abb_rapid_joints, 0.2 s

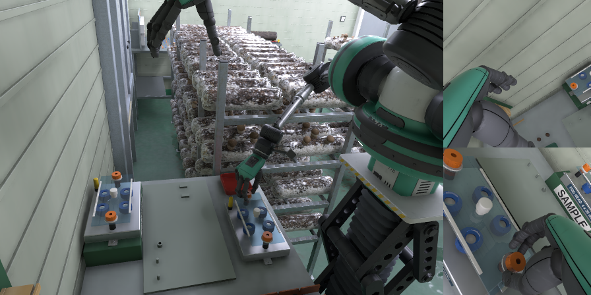R joints -38 69 -6 127 36 -31 17, 290 -254 82, 0 1 -100, 86 51 0, 32, tips 15 23 125, 24 70 126, 6 69 125, -10 42 58, -22 41 54. L joints 121 5 -86 61 -97 90 -124, 533 -51 606, 0 0 -100, -100 0 0, 96, tips 15 12 123, 21 -106 124, 4 -106 125, -13 -107 122, -28 -104 102. Torso joints 448. Base. Camera 603 526 720, -22 -85 -48, -97 22 6
T_ROB_R: MoveAbsJ [-38.1,69.3,-5.9,126.9,36.0,-31.1,16.6], vmax, fine, tool0;
T_ROB_R: g_MoveTo 31.7;
T_ROB_R: Set_thumb [15.3,23.1,124.6];
T_ROB_R: Set_index [24.1,70.2,125.8];
T_ROB_R: Set_middle [5.5,69.4,125.5];
T_ROB_R: Set_ring [-10.4,41.9,58.4];
T_ROB_R: Set_little [-22.4,41.4,53.6];
T_ROB_L: MoveAbsJ [121.0,5.4,-85.7,61.5,-97.1,90.5,-124.2], vmax, fine, tool0;
T_ROB_L: g_MoveTo 96.0;
T_ROB_L: Set_thumb [15.0,12.0,123.1];
T_ROB_L: Set_index [21.1,-105.7,124.2];
T_ROB_L: Set_middle [4.0,-106.2,125.3];
T_ROB_L: Set_ring [-12.6,-106.9,121.5];
T_ROB_L: Set_little [-28.1,-104.4,102.2];
Set_torso [448.4];
Set_base [0.0,0.0,0.0];

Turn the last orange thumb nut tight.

T_ROB_R: MoveAbsJ [-23.9,80.7,-20.4,121.6,67.2,-22.8,-16.7], vmax, fine, tool0;
T_ROB_R: g_MoveTo 31.0;
T_ROB_R: Set_thumb [15.3,24.1,124.6];
T_ROB_R: Set_index [23.3,69.8,125.8];
T_ROB_R: Set_middle [6.5,69.4,125.5];
T_ROB_R: Set_ring [-10.4,40.9,64.4];
T_ROB_R: Set_little [-21.4,39.4,58.6];
T_ROB_L: MoveAbsJ [121.0,5.4,-85.7,61.6,-97.1,90.5,-124.2], vmax, fine, tool0;
Set_base [-0.1,-0.1,0.0];
